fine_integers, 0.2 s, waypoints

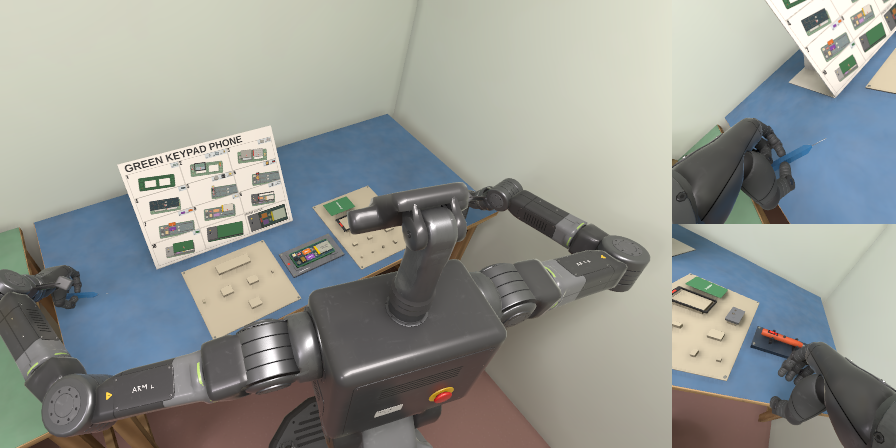R 433 -421 75, 0 17 -99, 100 0 0, 32, tips 15 24 124, 21 70 125, 4 71 125, -13 71 122, -28 73 109. L 428 614 56, -3 -18 -98, -99 16 0, 2, tips 18 -35 106, 18 -58 108, 6 -45 63, -10 -43 56, -22 -42 51. Base. Camera -290 267 1015, 62 -27 -74, -31 -95 9
43342,-42082,7536,-21310,-21309,-1832,3166,1525,2361,12398,2095,6989,12539,425,7065,12513,-1252,7068,12169,-2755,7262,10902,42805,61417,5642,19418,-22895,1763,167,1769,-3476,10600,1829,-5824,10784,650,-4461,6298,-984,-4255,5618,-2189,-4160,5088,0,0,0

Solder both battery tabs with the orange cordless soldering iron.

43400,-42137,7465,-21303,-21305,-1839,3161,1537,2358,12395,2098,6961,12529,424,7059,12517,-1254,7063,12173,-2747,7240,10951,42877,61357,5664,19425,-22896,1745,0,1773,-4033,10366,1935,-5232,10458,647,-4440,6363,-1013,-4239,5676,-2125,-4165,5142,917,-4309,1088
